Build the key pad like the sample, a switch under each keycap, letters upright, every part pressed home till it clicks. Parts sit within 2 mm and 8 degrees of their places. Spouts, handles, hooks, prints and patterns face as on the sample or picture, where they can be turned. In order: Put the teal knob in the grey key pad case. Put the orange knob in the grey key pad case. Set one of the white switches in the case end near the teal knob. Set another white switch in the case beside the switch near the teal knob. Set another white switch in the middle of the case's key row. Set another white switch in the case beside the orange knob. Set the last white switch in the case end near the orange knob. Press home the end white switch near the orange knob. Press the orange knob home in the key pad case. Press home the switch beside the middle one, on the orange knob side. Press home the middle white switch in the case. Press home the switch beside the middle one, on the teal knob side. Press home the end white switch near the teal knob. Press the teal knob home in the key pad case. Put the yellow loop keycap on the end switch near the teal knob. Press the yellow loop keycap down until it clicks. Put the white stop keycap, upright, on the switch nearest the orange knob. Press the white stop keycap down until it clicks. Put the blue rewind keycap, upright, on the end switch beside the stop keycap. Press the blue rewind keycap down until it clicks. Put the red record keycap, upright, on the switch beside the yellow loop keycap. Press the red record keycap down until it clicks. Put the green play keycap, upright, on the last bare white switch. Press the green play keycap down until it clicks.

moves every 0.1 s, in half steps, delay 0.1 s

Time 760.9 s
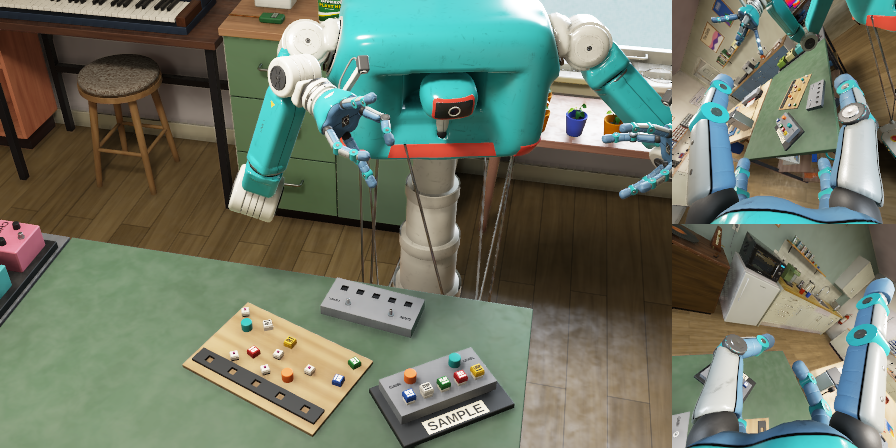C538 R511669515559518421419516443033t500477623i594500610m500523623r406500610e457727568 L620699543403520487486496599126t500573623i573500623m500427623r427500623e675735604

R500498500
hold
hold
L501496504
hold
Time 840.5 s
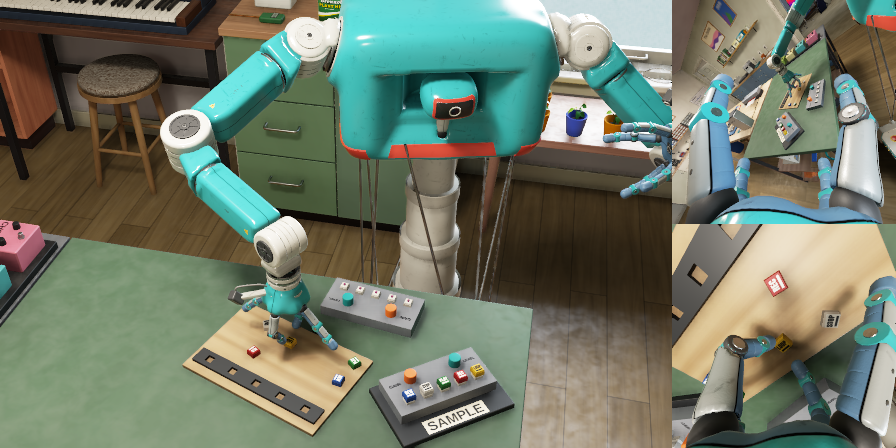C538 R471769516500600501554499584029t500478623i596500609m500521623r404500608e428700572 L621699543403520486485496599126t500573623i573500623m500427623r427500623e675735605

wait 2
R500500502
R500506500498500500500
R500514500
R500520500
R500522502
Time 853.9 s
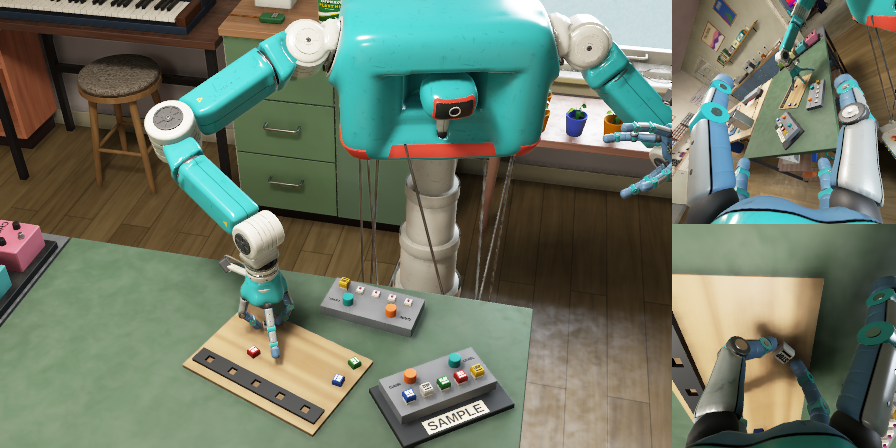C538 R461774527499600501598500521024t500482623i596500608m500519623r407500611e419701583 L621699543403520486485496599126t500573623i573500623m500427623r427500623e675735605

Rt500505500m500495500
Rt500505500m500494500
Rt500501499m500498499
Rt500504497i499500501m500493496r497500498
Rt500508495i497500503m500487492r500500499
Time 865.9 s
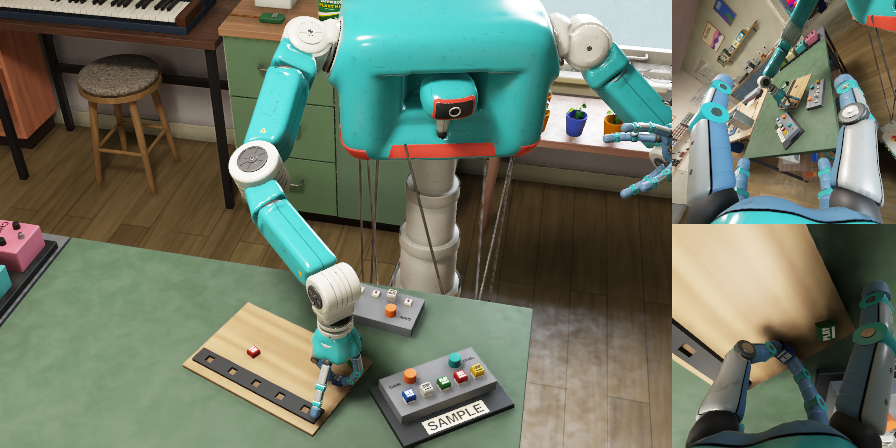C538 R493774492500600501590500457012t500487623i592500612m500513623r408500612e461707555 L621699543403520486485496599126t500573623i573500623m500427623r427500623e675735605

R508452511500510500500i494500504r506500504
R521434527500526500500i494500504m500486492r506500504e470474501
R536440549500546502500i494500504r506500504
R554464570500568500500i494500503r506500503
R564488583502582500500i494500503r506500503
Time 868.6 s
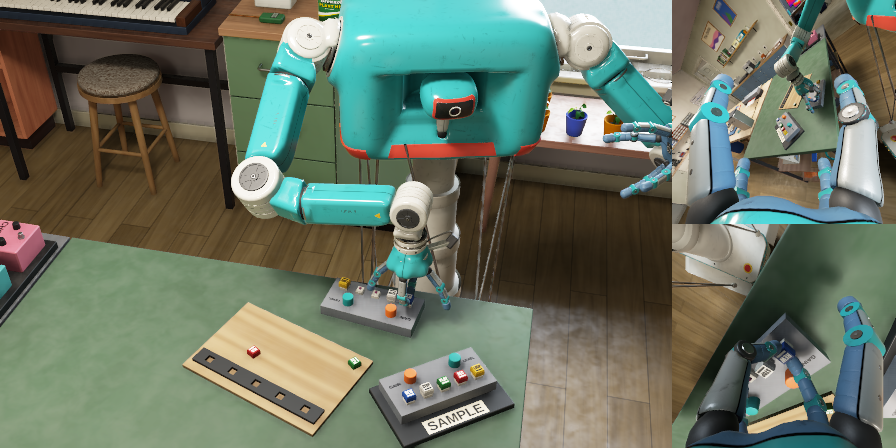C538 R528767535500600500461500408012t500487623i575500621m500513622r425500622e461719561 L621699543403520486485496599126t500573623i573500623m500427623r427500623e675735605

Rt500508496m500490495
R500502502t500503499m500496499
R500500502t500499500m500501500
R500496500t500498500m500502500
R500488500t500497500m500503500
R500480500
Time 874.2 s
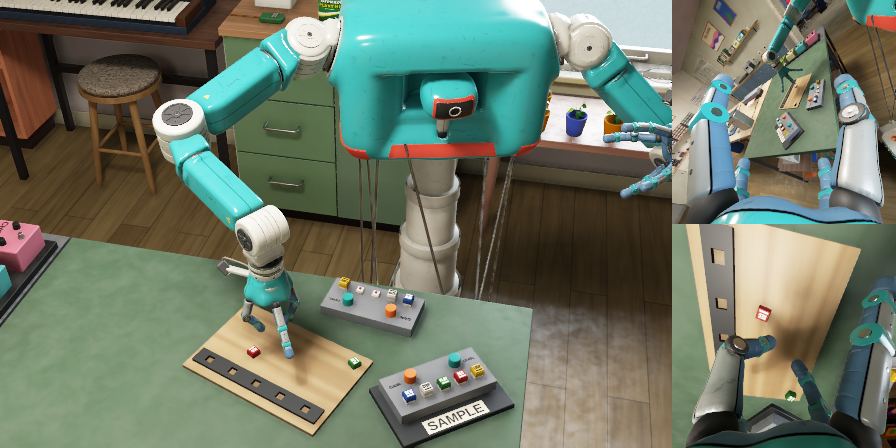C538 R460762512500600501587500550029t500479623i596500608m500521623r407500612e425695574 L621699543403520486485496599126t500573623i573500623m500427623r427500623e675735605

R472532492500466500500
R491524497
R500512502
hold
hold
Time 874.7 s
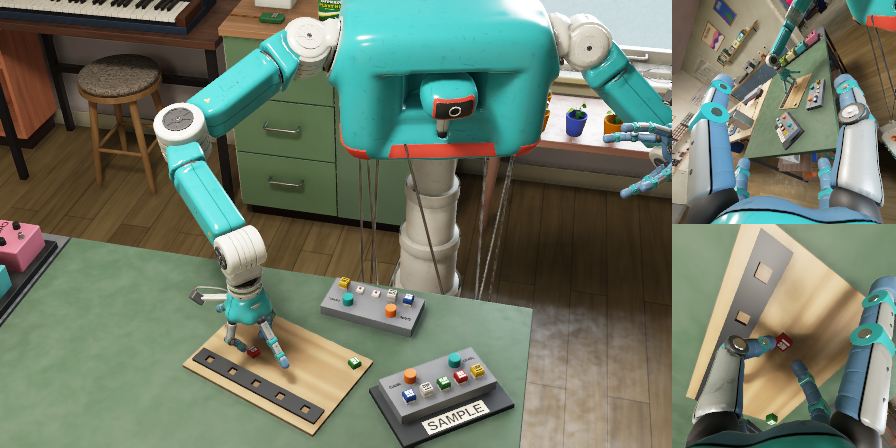C538 R455768511500600501574499567029t500479623i596500608m500521623r407500612e425698574 L621699543403520486485496599126t500573623i573500623m500427623r427500623e675735605

hold
R500498500498500502500
hold
R500506498500498502500
R498516498
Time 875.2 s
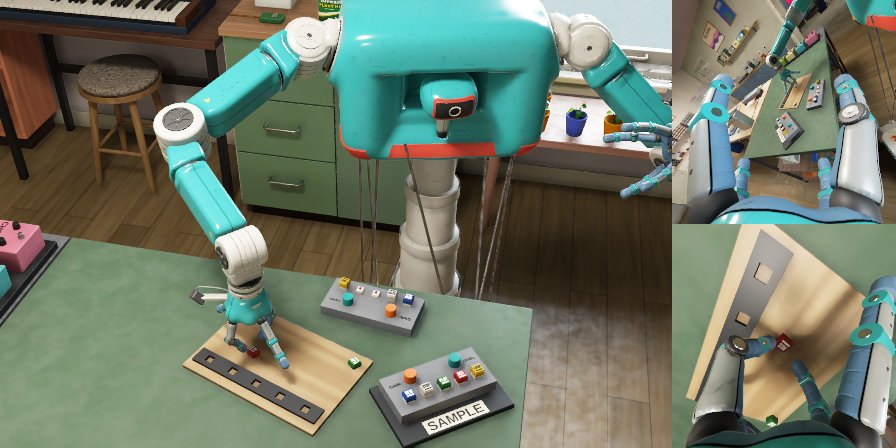C538 R455769510499600500574501567029t500479623i596500608m500521623r407500612e425698574 L621699543403520486485496599126t500573623i573500623m500427623r427500623e675735605

R500522500
R500522502
R500514502
hold
hold
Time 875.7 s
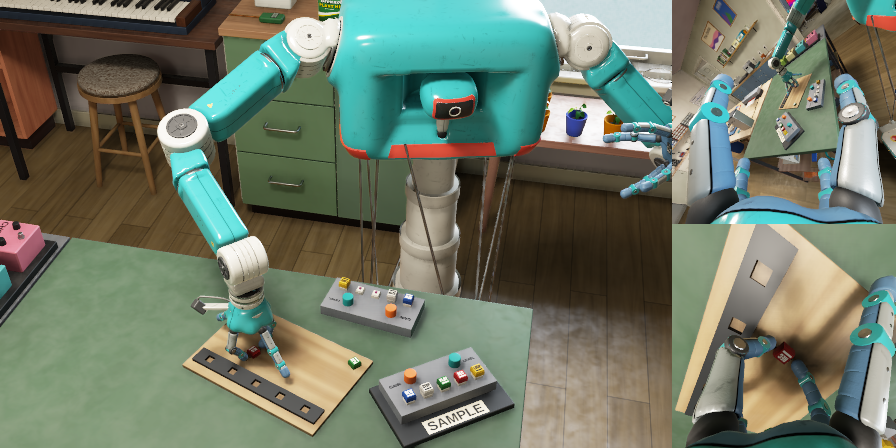C538 R455774510499600501574500567029t500479623i596500608m500521623r407500612e427700574 L621699543403520486485496599126t500573623i573500623m500427623r427500623e675735605

hold
Rt500505500m500495500
hold
Rt500505500
Rt500505500m500495500
Rt500505500m500495500
Rt500505500m500495500
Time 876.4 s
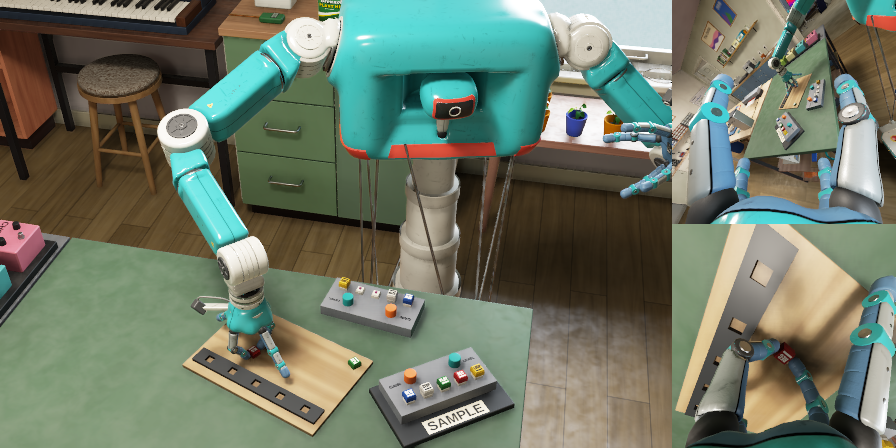C538 R455774510499600501574500567016t500486623i596500608m500515623r407500612e427700574 L621699543403520486485496599126t500573623i573500623m500427623r427500623e675735605

Rt500502499m500497499
Rt500506496i498500501m500491495r498500498
Rt500509494i496500504m500486492r501500501
Rt500510494i495500504m500485491r504500503
R500490502t500510495i495500504r505500503
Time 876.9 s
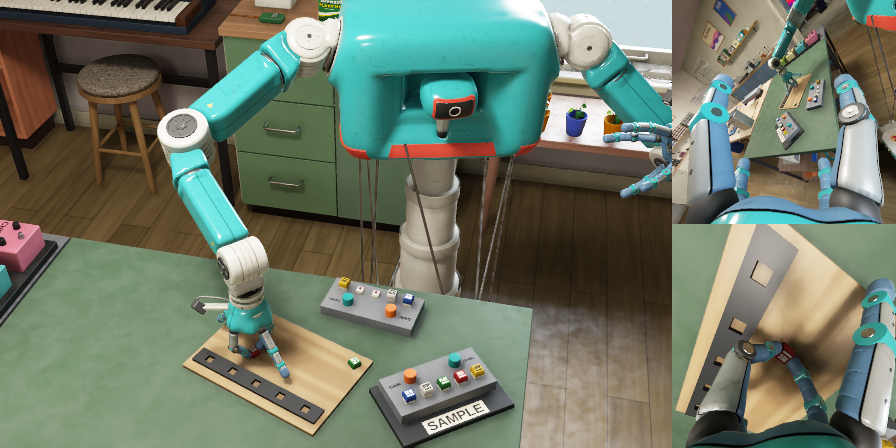C538 R455774510499600501574501567012t500488623i594500611m500513623r409500613e427700574 L621699543403520486485496599126t500573623i573500623m500427623r427500623e675735605

R500476502i495500504r505500503
R507454505500504500500i495500504m500486493r506500504
R521436515500514500500i494500504r506500503e485466506
R541438530500526498500i494500504m500487493r506500503e485468506
R564460546500540500500i495500503m500486493r506500503
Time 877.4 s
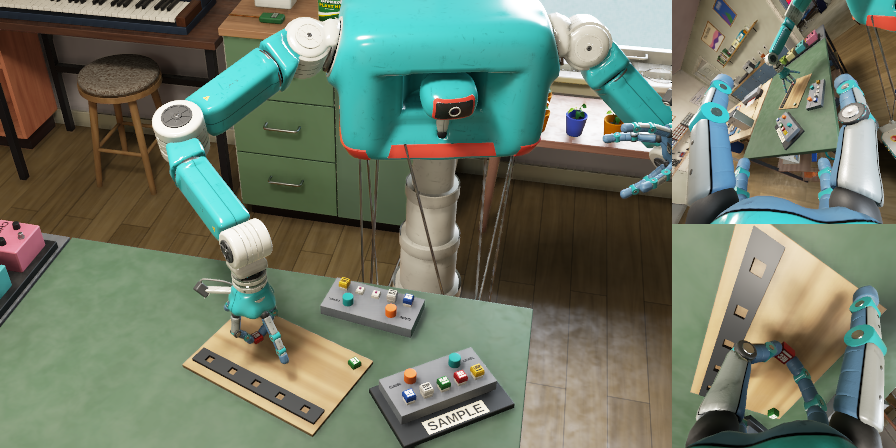C538 R457764512499600500579501562012t500488623i586500617m500513623r418500618e425696574 L621699543403520486485496599126t500573623i573500623m500427623r427500623e675735605

R580484556500552500500i495500503r505500503
R585494559500556498500
R587498561502556498500
R587498561502556500500i497500501r502500501
R586498559500556500500
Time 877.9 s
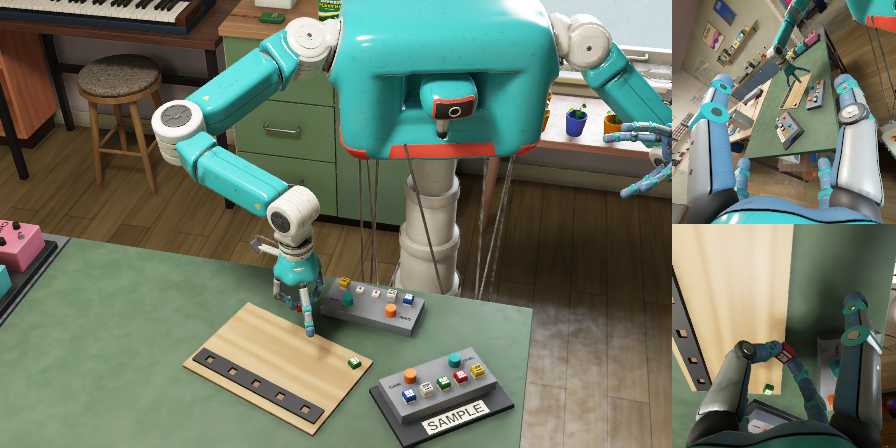C538 R482761528500600500599500514012t500488623i580500620m500513623r423500622e426697574 L621699543403520486485496599126t500573623i573500623m500427623r427500623e675735605

R585498559500558500500
R583498560500556500500i497500501
R580498558500554500500
R566504546500544498500
R541514530502528498500
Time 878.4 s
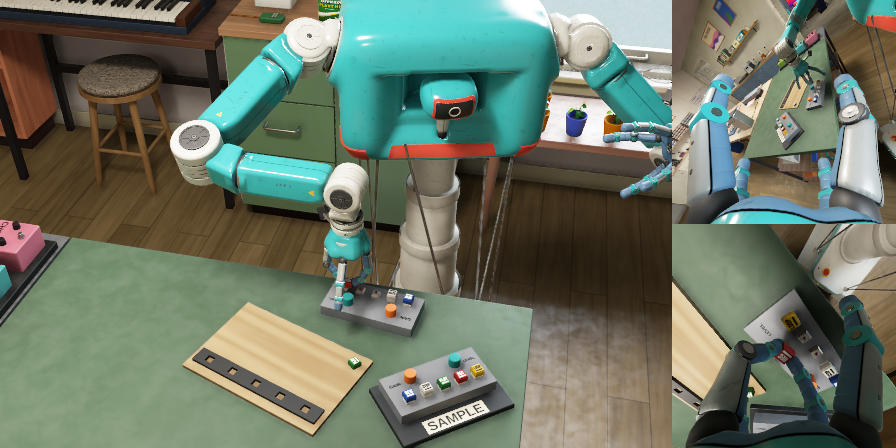C538 R503761543500600499594500467012t500488623i576500621m500513623r424500622e435706568 L621699543403520486485496599126t500573623i573500623m500427623r427500623e675735605

R521520515502514500500
R507518505500506500500
R502512502
hold
R498500500
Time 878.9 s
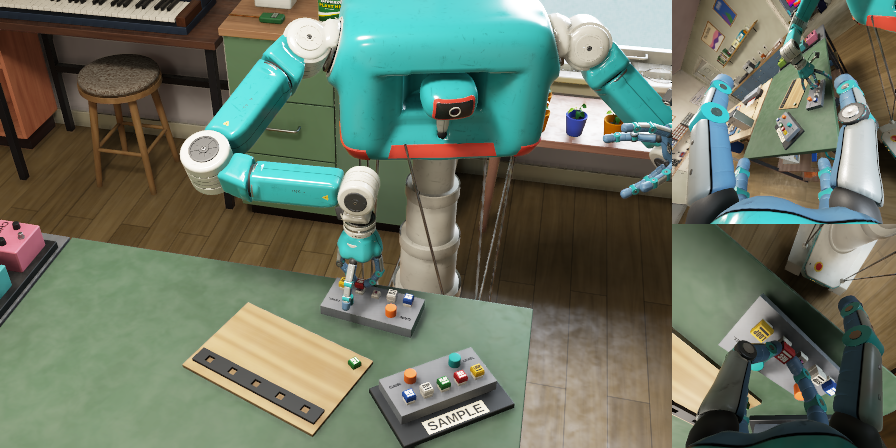C538 R506765545500600500592500461012t500488623i576500621m500513623r424500622e437709568 L621699543403520486485496599126t500573623i573500623m500427623r427500623e675735605

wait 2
R500498502
hold
R500500502
R500502500
R500502500
R500502500
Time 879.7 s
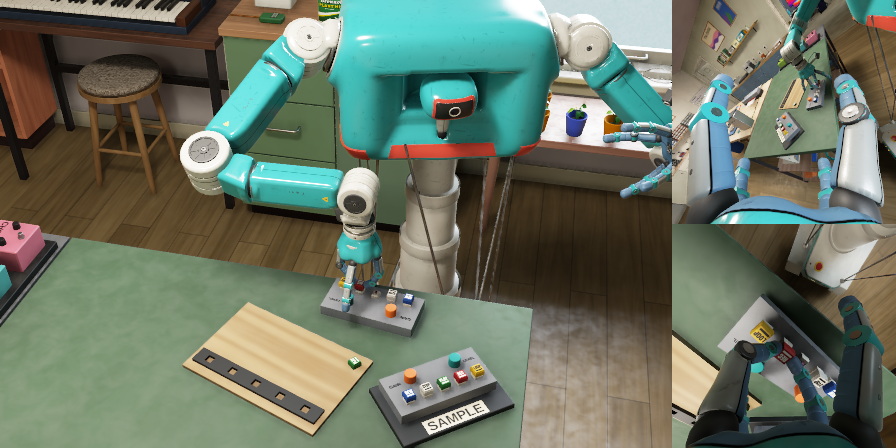C538 R505766545500600500592500461012t500488623i576500621m500513623r424500622e437709569 L621699543403520486485496599126t500573623i573500623m500427623r427500623e675735605

R500504502
R500504502
R500502502
hold
hold
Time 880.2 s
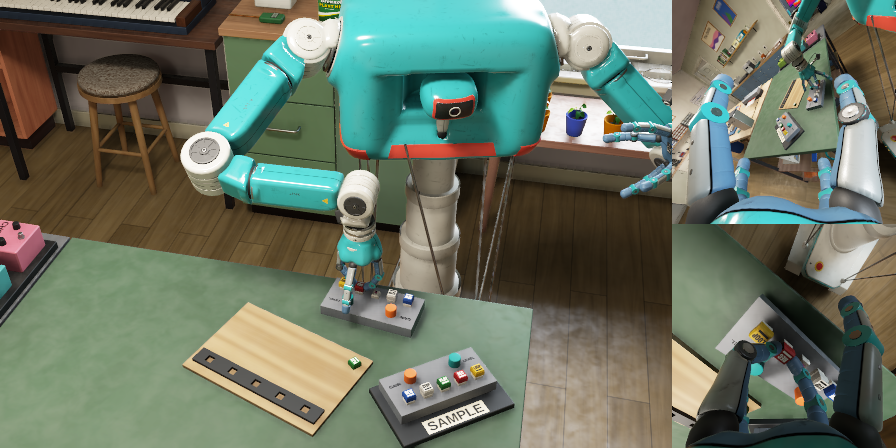C538 R506767545500600500592500461012t500488623i576500621m500513623r424500622e437710569 L621699543403520486485496599126t500573623i573500623m500427623r427500623e675735605

R500500500t500505498m500493497
R500502500t500501500m500499500
R500500502t500499500m500501500
R500498502t500497500m500503500
R500488500t500497499m500503499
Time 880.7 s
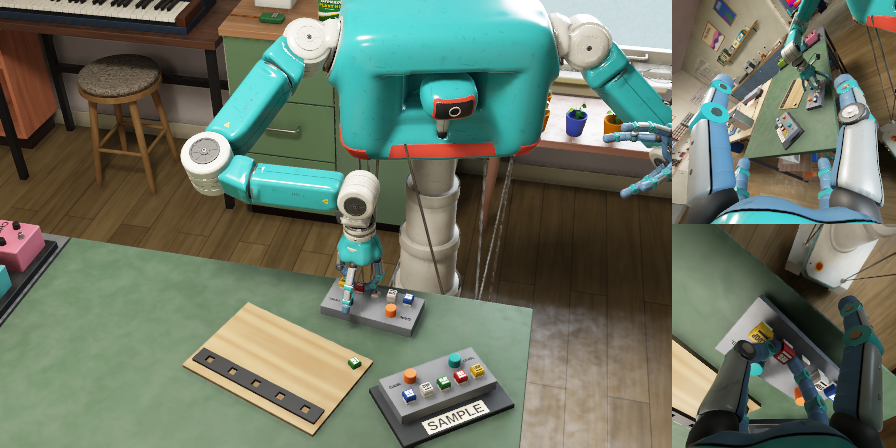C538 R506767545500600500592500461015t500486623i576500621m500515623r424500622e437710569 L621699543403520486485496599126t500573623i573500623m500427623r427500623e675735605

R500480500m500503500
R500478502t500498500i506500497m500502500r494500497
R500482502i513500493r488500493
Ri514500492r486500491
R500494500t500499500i513500491r489500493
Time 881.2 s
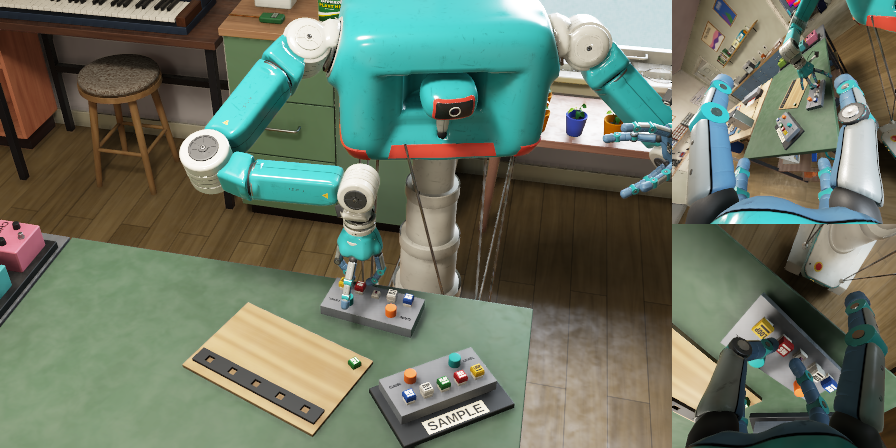C538 R506763545500600500592500461021t500483623i584500617m500518623r417500618e437708568 L621699543403520486485496599126t500573623i573500623m500427623r427500623e675735605

Ri509500493r491500493
Ri506500495r493500495
Rt500504500i504500497m500496500r495500496
hold
Rt500505500m500495500
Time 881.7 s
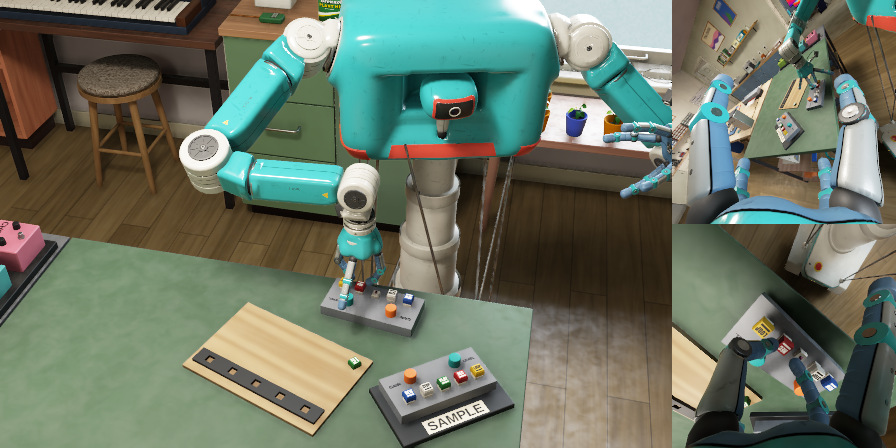C538 R506763545500600500592500461019t500484623i596500609m500516623r404500609e437708568 L621699543403520486485496599126t500573623i573500623m500427623r427500623e675735605

Rt500505500m500495500
Rt500505500m500495500
Rt500505500m500495500
Rt500505500m500495500
Rt500505500m500495500
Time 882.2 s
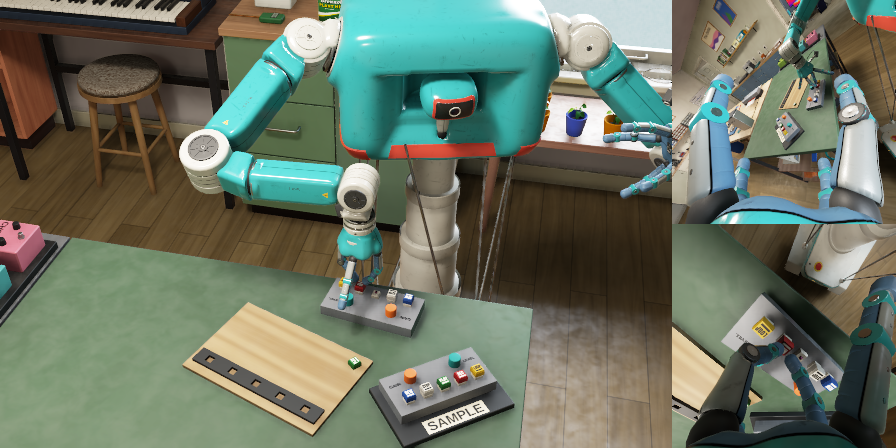C538 R506763545500600500592500461005t500491623i596500608m500510623r404500609e437708568 L621699543403520486485496599126t500573623i573500623m500427623r427500623e675735605

Rt500505500m500495500
Rt500503498m500495497
R498498502t500514491i498500502m500479486r502500502
R498500502t500519487i494500505m500473479r506500505
R498504502t500511494i493500505m500483490r507500505
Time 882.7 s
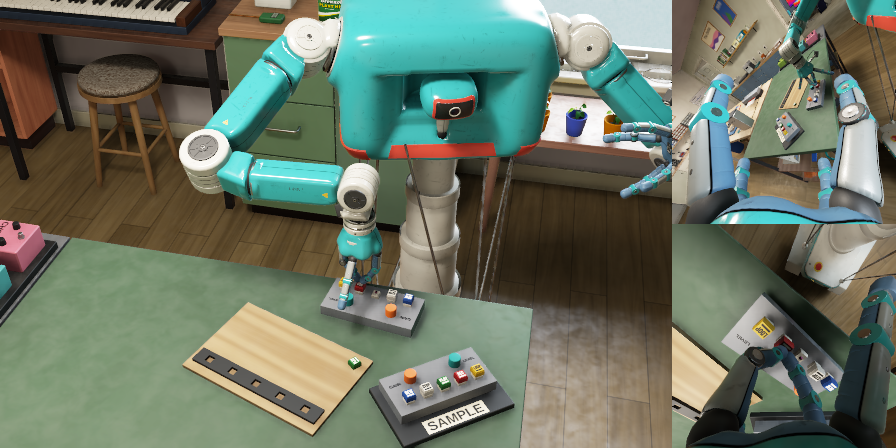C538 R505763545500600500592500461000t500497622i594500610m500504622r406500610e436708568 L621699543403520486485496599126t500573623i573500623m500427623r427500623e675735605

R500510502t500503498i494500505m500494497r506500505
R500514502t500501499i495500504m500496498r505500504
R498516502i494500504m500496498r506500504
R499520504t500514490i499500500m500480485r501500500
R499522504t500525479i501500499m500466467r499500499
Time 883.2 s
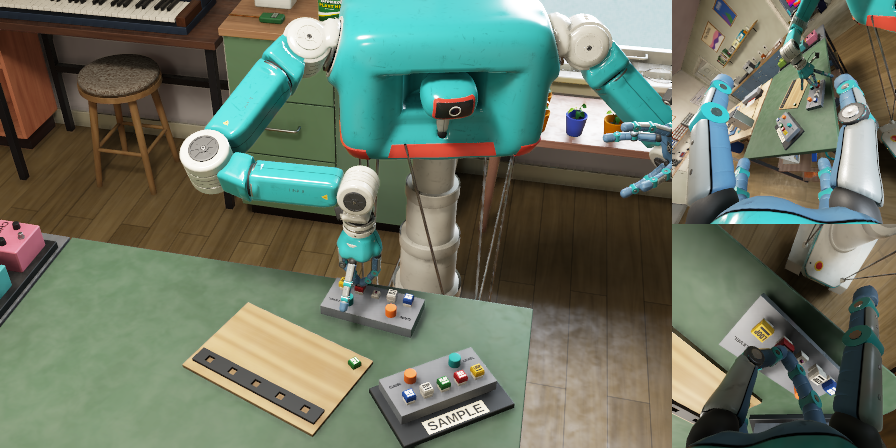C538 R505765545500600499592499461000t500496622i585500617m500504622r415500617e437709569 L621699544403520486485497599126t500573623i573500623m500427623r427500623e675735605

R499524504t500530471i497500501m500461454r502500501
R498524502t500529473i494500503m500462456r506500503
hold
Rt500529474i495500503m500461457r506500503
Ri496500502r505500503
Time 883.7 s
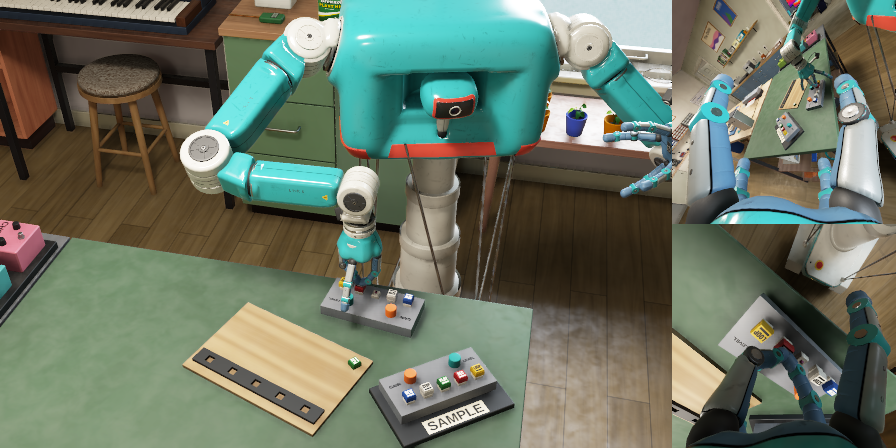C538 R506765545500600499592499461000t500497621i582500618m500504621r419500619e437709569 L621699544403520486485497599126t500573623i573500623m500427623r427500623e675736605

R499520504m500462457
R498504502t500520484i503500499m500471473r497500499
R498488502t500499497i512500493m500495494r489500493
R498476502t500483502i512500493m500515502r486500491
R500470500t500483502i511500492m500517502r488500491
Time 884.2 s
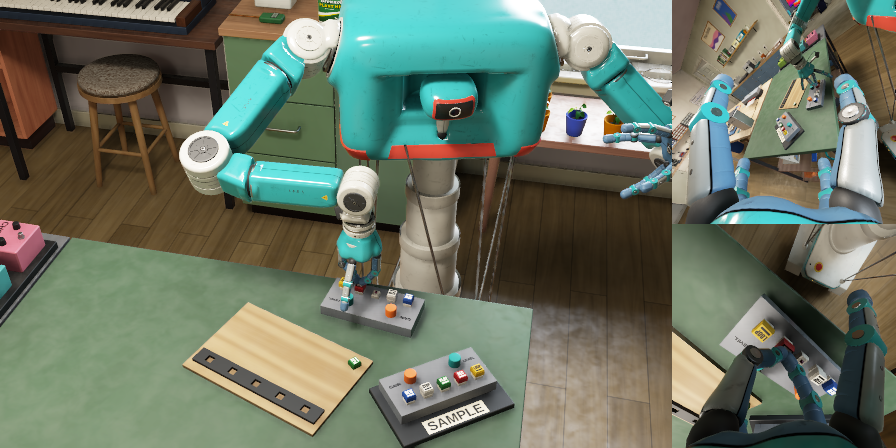C538 R505763545500600500592500461000t500492621i588500615m500505620r413500616e436708568 L621699543403520486485496599126t500573623i573500623m500427623r427500623e675736604

R500478490500506500500i509500493r491500493
R498488474500512502500i506500495r494500495
R493494444500522502500
R491496416500532500500
R490498398500538500500m500501500
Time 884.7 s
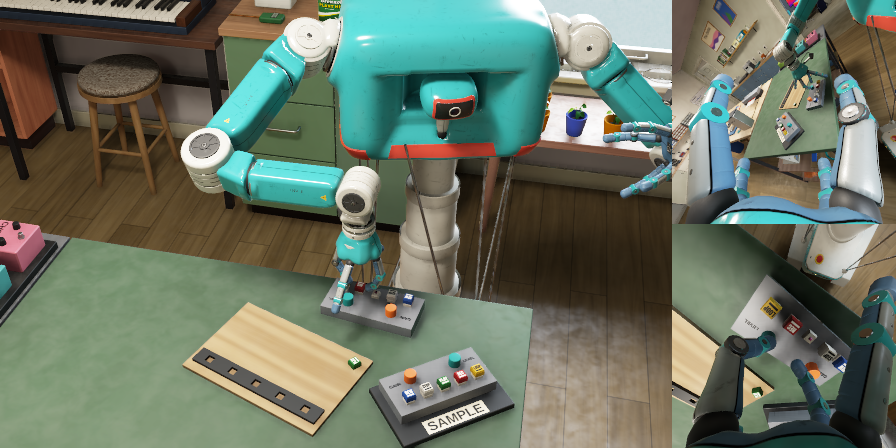C538 R504761534499600500585501447028t500479623i596500609m500520623r404500609e439706565 L621699543403520486485496599126t500573623i573500623m500427623r427500623e675735605

R489498392498540500500
R489498392498540500500
R487500397500540500500
R488518415500534500500
R492532436498524500500
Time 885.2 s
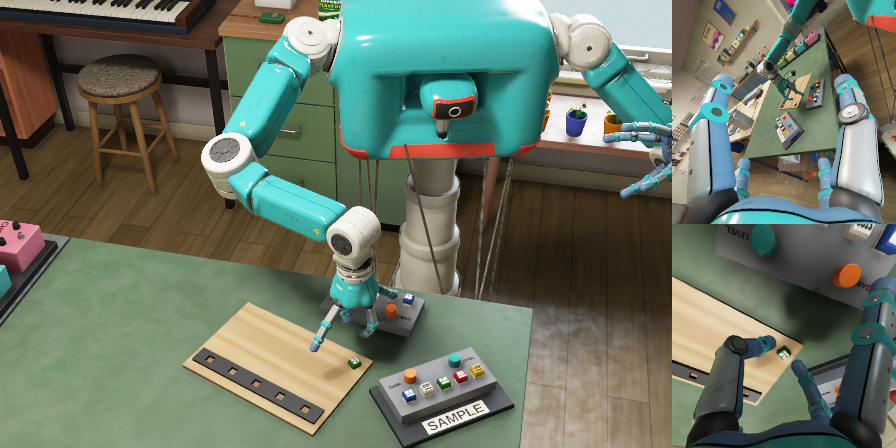C538 R501761508499600501563501422028t500479623i596500609m500521623r404500608e449705559 L621699543403520486485496599126t500573623i573500623m500427623r427500623e675735605

R495532466498512500500
R498524488498504500500
R498514500e502500500
hold
R500496502
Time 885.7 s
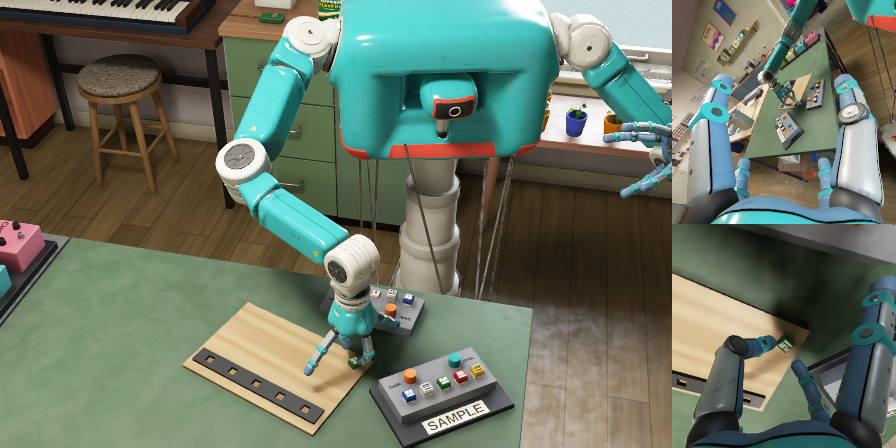C538 R500768502499600501556501417028t500479623i596500609m500521623r404500608e455707557 L621699543403520486485496599126t500573623i573500623m500427623r427500623e675735605

hold
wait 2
R502498502
R502508502500502500500
R502518502
R500524502
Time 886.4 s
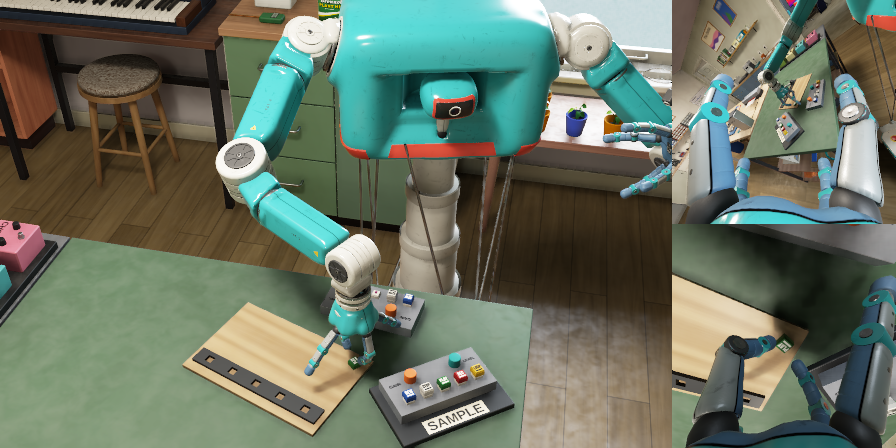C538 R501769502499600500556501417028t500479623i596500609m500521623r404500608e455707557 L621699543403520486485496599126t500573623i573500623m500427623r427500623e675735605

R502522500
R500512500
hold
hold
hold
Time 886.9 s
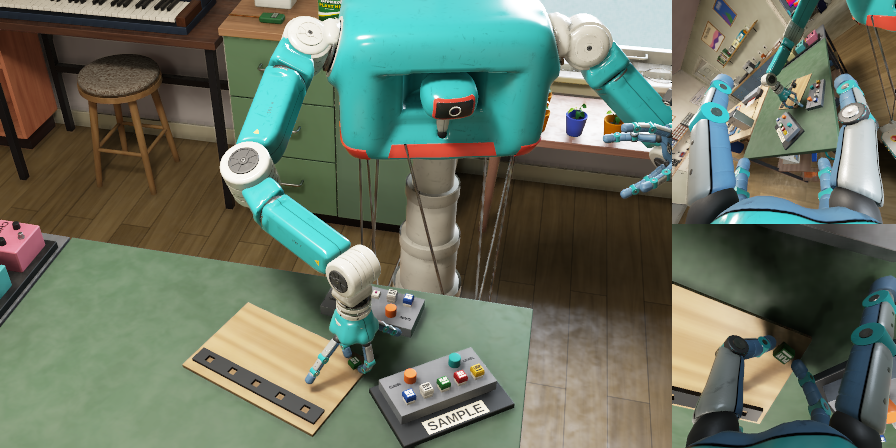C538 R501774502499600501556501417028t500479623i596500609m500521623r404500608e456709558 L621699543403520486485496599126t500573623i573500623m500427623r427500623e675735605

Rt500505500m500495500
R500498502
Rt500505500
Rt500505500m500495500
Rt500505500m500495500
Rt500505500m500495500
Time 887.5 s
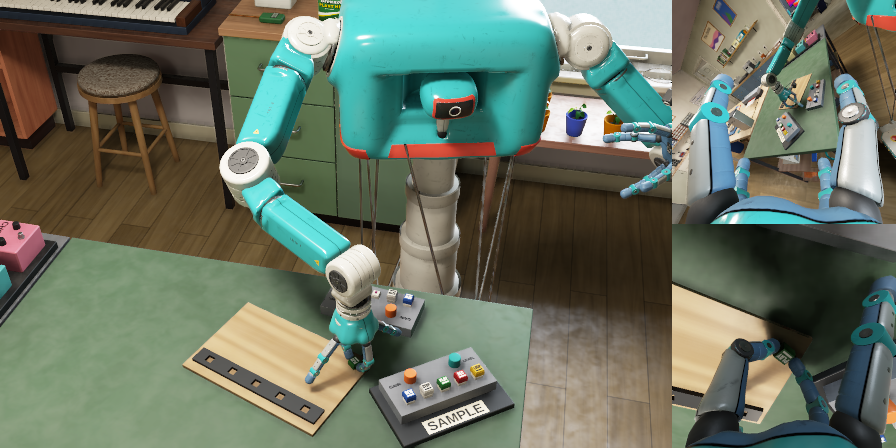C538 R501774502499600500556501417016t500486623i596500609m500516623r404500608e456709558 L621699543403520486485496599126t500573623i573500623m500427623r427500623e675735605

Rt500502499m500497499
Rt500505497i499500501m500491495r502500502
Rt500509494i496500504m500486491r504500504
Rt500510494i494500505m500485491r505500504
R500488502t500510495i494500505m500486493r505500504
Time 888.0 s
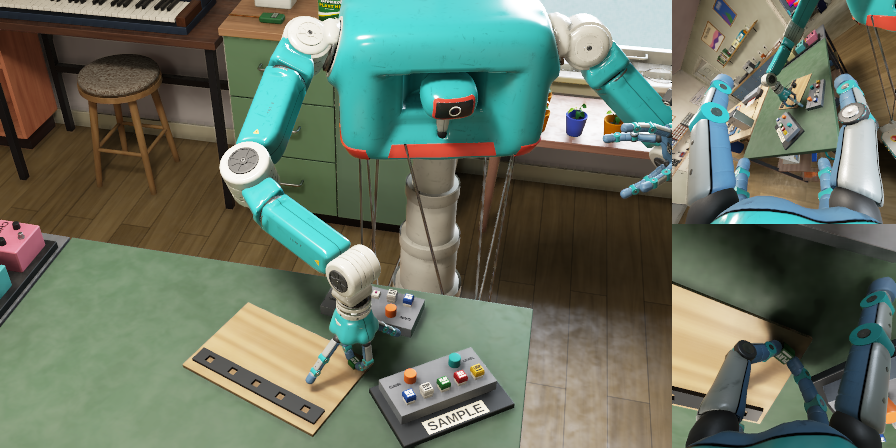C538 R501774502499600500556501417012t500487623i593500611m500513622r407500611e456709558 L621699543403520486485496599126t500573623i573500623m500427623r427500623e675735605

R500474502t500510495i495500504r505500504
R502454510500496498500i495500504r505500504
R506434527500488498500i495500504r506500504
R515438554500478500500
R525462581500468500500r505500503
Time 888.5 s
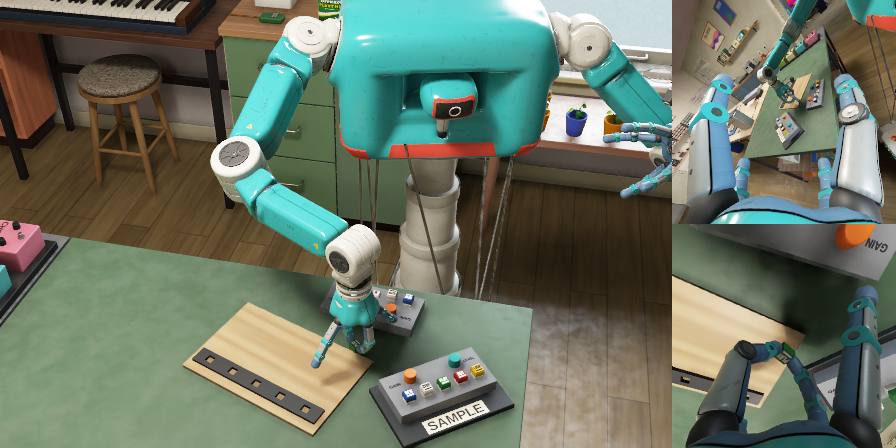C538 R502763505500600500560500420012t500488623i587500616m500513623r414500617e453706558 L621699543403520486485496599126t500573623i573500623m500427623r427500623e675735605

R530486600500460500500r506500503
R529494605500458500500
R529498605500458500500r505500503
R530498600502460500500r505500502e485502508
R526502583502466500500e491504506
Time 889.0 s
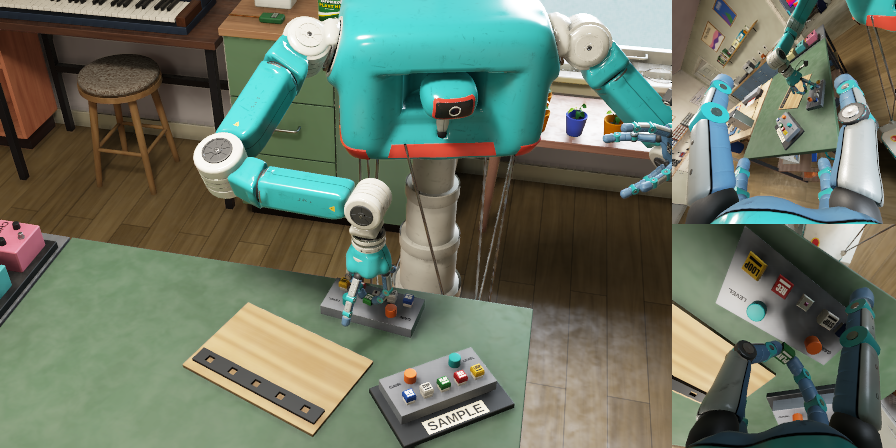C538 R510761534500600500587500450012t500488623i585500617m500513623r422500621e444707563 L621699543403520486485496599126t500573623i573500623m500427623r427500623e675735605

R517510554500476498500
R509518529500488498500
R504520512502496500500
R501516504
hold
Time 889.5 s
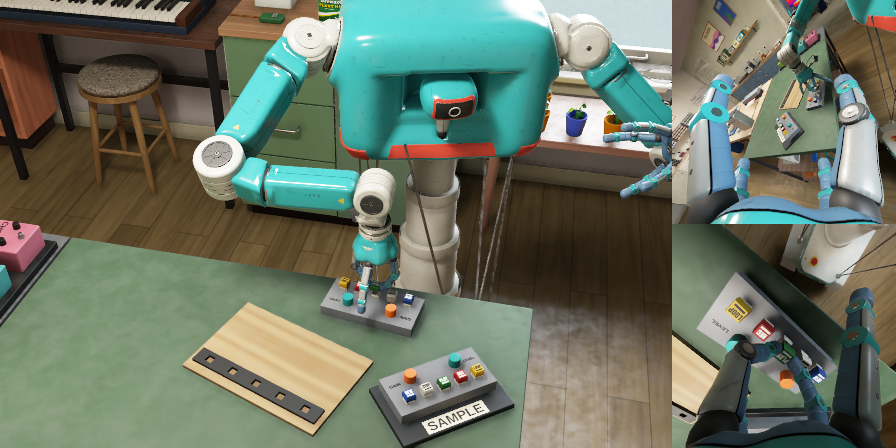C538 R513765542501600500592500460012t500488623i585500617m500513623r425500621e443709564 L621699543403520486485496599126t500573623i573500623m500427623r427500623e675735605

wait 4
R500496500
hold
hold
hold
R500500500
R502502500
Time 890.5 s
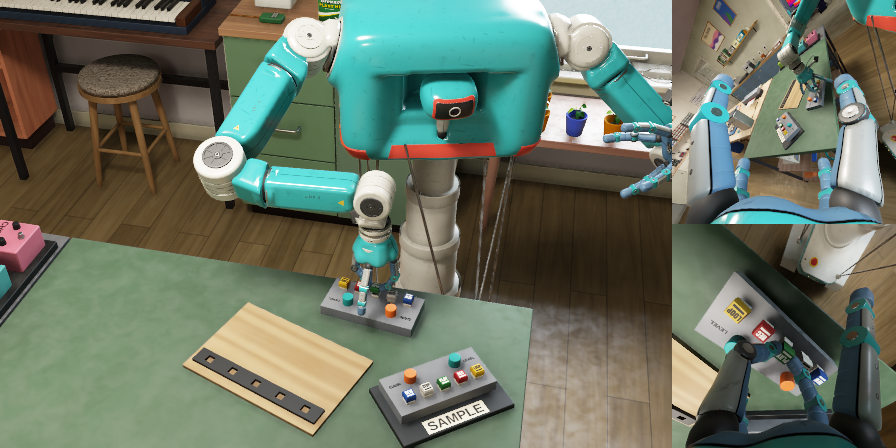C538 R513765541501600500592500460012t500488623i585500617m500513623r425500621e443710564 L621699543403520486485496599126t500573623i573500623m500427623r427500623e675735605

R502504502
R500502502
R498504502
R500506500
R500504500
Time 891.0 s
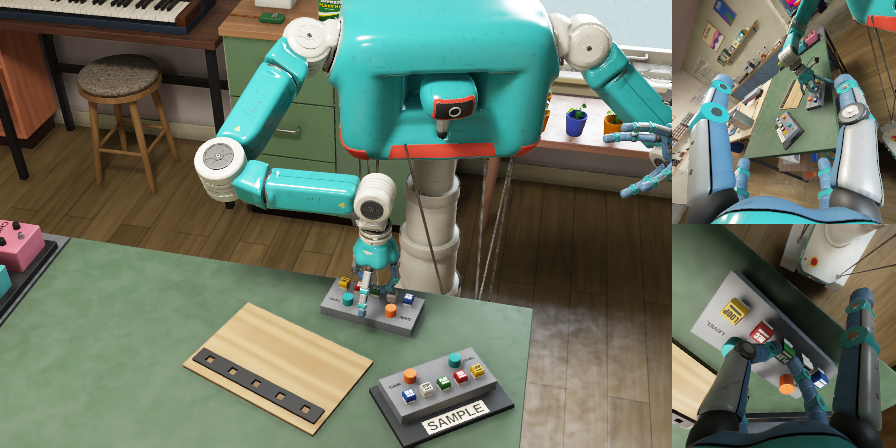C538 R513767541501600501592500460012t500488623i585500617m500513623r425500621e444710564 L621699543403520486485496599126t500573623i573500623m500427623r427500623e675736605

hold
hold
R500500500t500505498m500493497
R500502502t500499500m500499500
R500500502t500499500m500501500
R500498502t500498500m500503500
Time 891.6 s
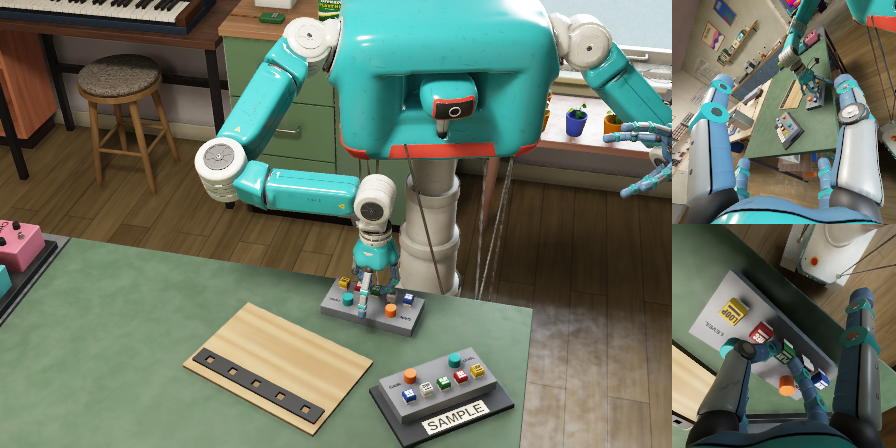C538 R513767541501600500592499460014t500486623i585500617m500513623r425500621e444711564 L621699543403520486485496599126t500573623i573500623m500427623r427500623e675735605

R500490502t500497499m500504500
R500480502i501500500m500504500r499500499
R500478500i502500499r496500498
R500480500t500499500i505500496r488500494
Rt500499501i507500495r488500493
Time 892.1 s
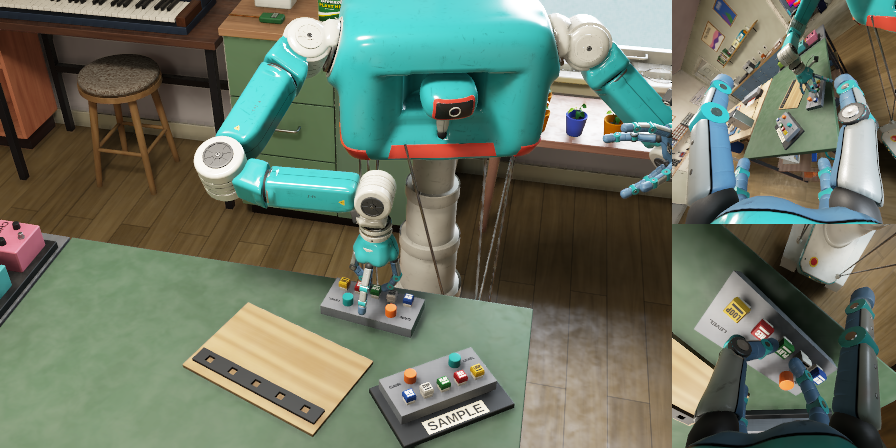C538 R513765542501600500592500460021t500483622i586500617m500517623r424500621e444709564 L621699543403520486485496599126t500573623i573500623m500427623r427500623e675736605

Ri508500493r486500491
Ri507500495r490500493
Rm500501501r492500494
Ri503500498
hold
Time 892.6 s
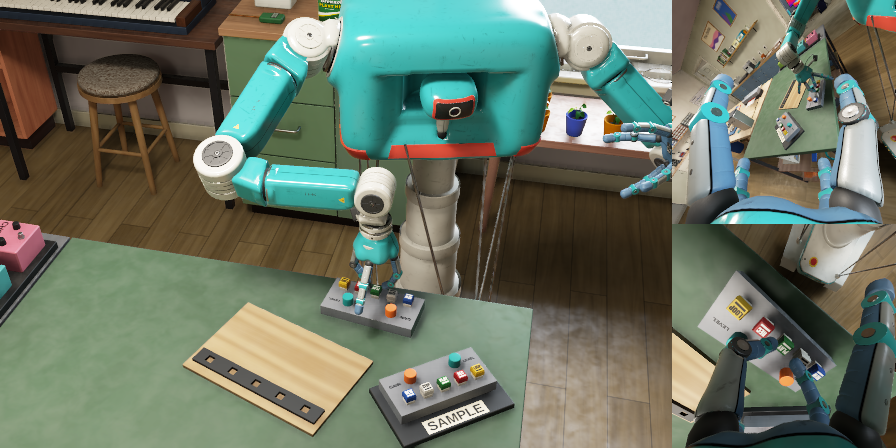C538 R513763541501600500592500460023t500482623i594500610m500518623r406500611e444709564 L621699543403520486485496599126t500573623i573500623m500427623r427500623e675736605

hold
hold
R500498502
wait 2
Rt500506500m500494500
hold
Rt500506500m500494500
Rt500506499m500493499
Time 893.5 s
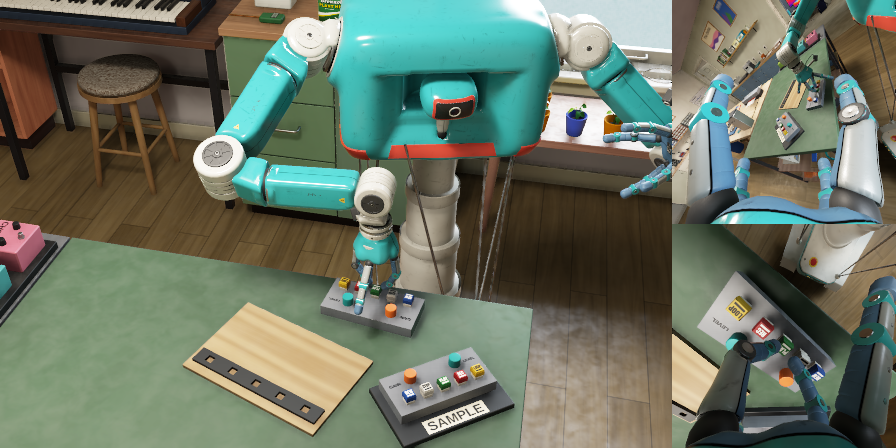C538 R513763542501600501592500460014t500487623i596500609m500515624r404500609e444709564 L621699543403520486485496599126t500573623i573500623m500427623r427500623e675735605

Rt500506500m500494500
Rt500505500m500494500
Rt500505500m500494500
Rt500503500m500496499
R498498502498500500500t500510494i499500501m500485491r501500501
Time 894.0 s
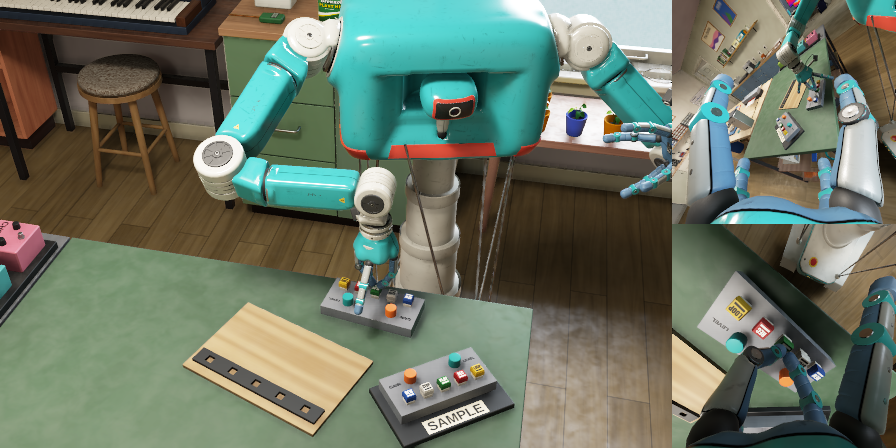C538 R513763542501600501592500460000t500494623i596500609m500507624r404500609e444709564 L621699543403520486485496599126t500573623i573500623m500427623r427500623e675735605

R498500502t500521485i497500503m500470476r504500504
R500506502498500502500t500524481i494500505m500466470r505500504
R500512502t500517488i494500505m500474480r505500504
R500514502t500510493i494500504m500484489r505500504
R499518504t500511492i495500504m500482487r505500504
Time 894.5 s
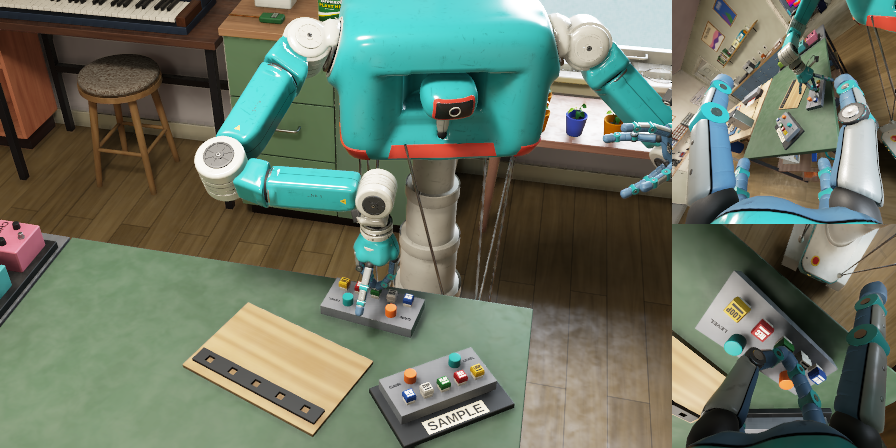C538 R513765542500600499592500460000t500497622i590500614m500504622r410500613e444710564 L621699543403520486485496599126t500573623i573500623m500427623r427500623e675735605

R499520504t500523481i494500504m500468470r506500504
R497524505t500530472i494500504m500461455r505500504
Ri496500502r504500502
R497524505i497500502r504500502
Ri497500502
Ri496500502r504500502
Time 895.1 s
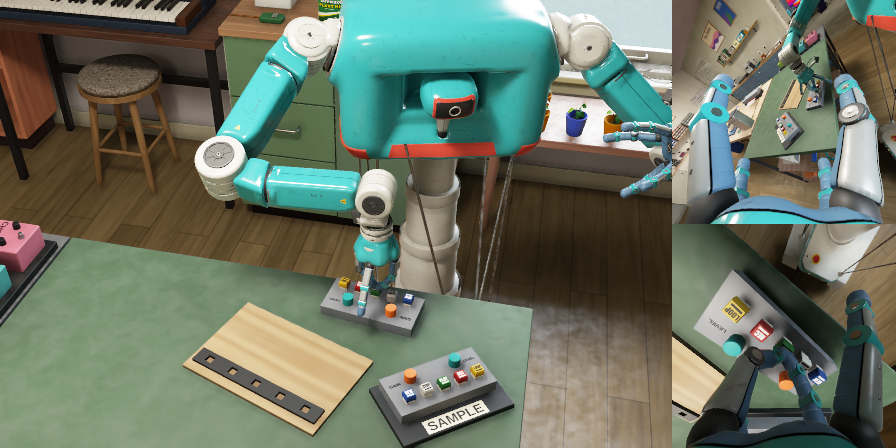C538 R513765542500600498592499461000t500497621i583500619m500504621r417500618e444710564 L621699544403520486485497599126t500573623i573500623m500427623r427500623e675736605

Ri499500501r505500502
R497514505t500525477i502500499m500465462r502500501
R498496502t500507492i508500495m500484485r493500496
R498480502t500483501i512500491m500514500r489500493
R500464502t500478502m500526502r489500493
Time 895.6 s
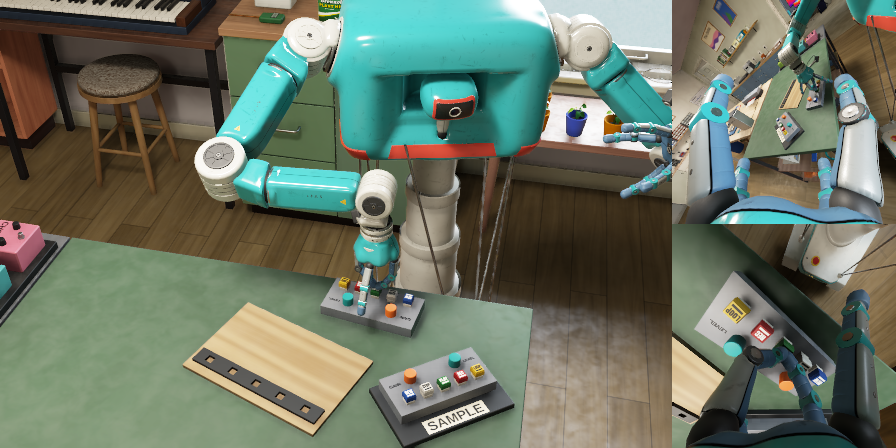C538 R513765542500600499592500460000t500495621i584500618m500503620r418500619e444710564 L621699543403520486485496599126t500573623i573500623m500427623r427500623e675736605

R492442501t500477503r489500492
R477418496
R468418493498500500500r494500495
R469442495
R479468497498500500500i503500497m500501500
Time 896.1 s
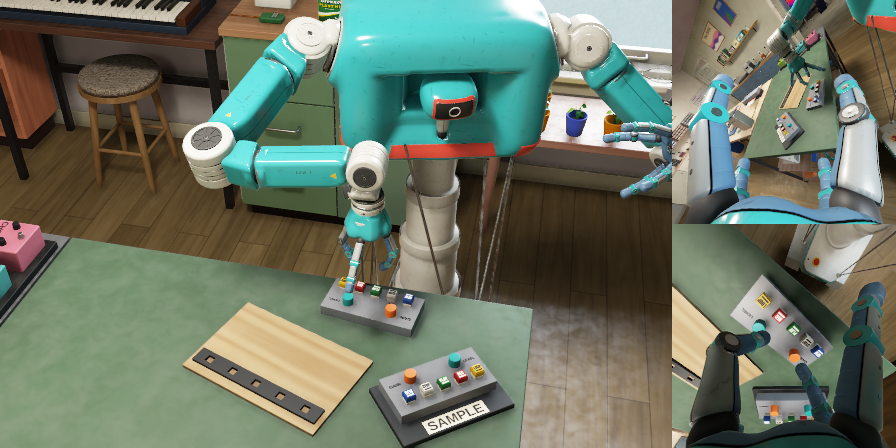C538 R508748541500600498592500460044t500471623i591500613m500529623r405500609e440701563 L621699543403520486485496599126t500573623i573500623m500427623r427500623e675735604

R489486498
Ri503500497
Ri504500497
R500498502
hold
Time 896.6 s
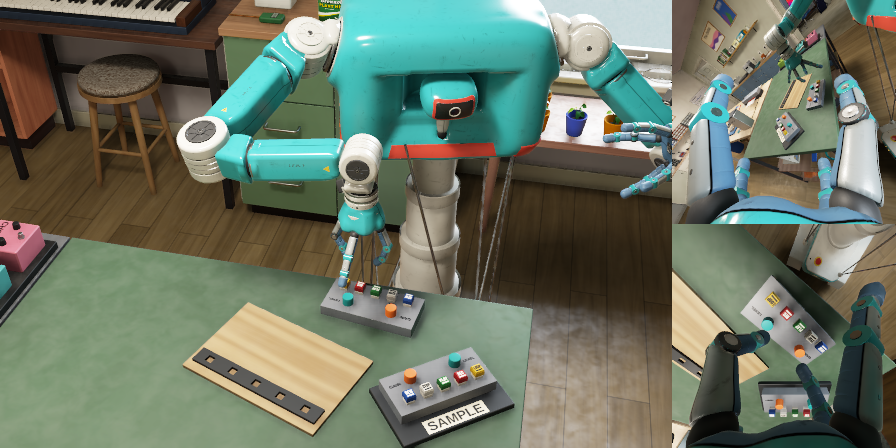C538 R506746540500600498592500460045t500471623i592500613m500529623r404500608e438699564 L621699543403520486485496599126t500573623i573500623m500427623r427500623e675735605

Ri503500497
Ri503500497
hold
Ri502500498
hold
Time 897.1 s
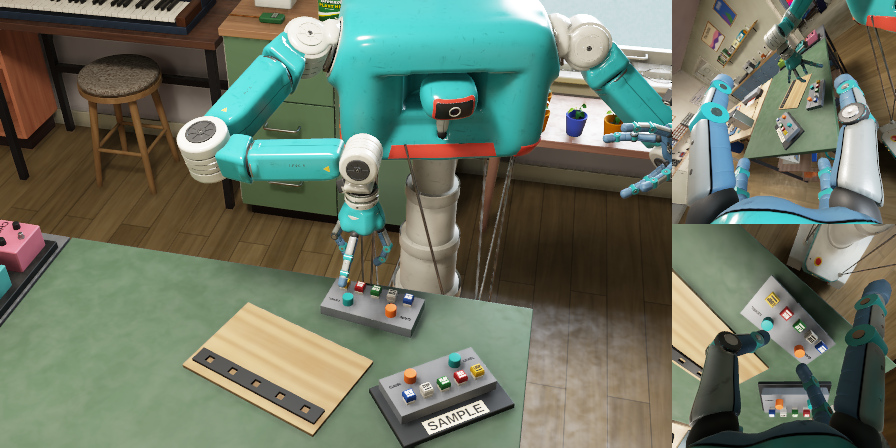C538 R506746540500600498592500460045t500471623i593500611m500529623r404500608e438699564 L621699543403520486485496599126t500573623i573500623m500427623r427500623e675735605

hold
Ri502500498
hold
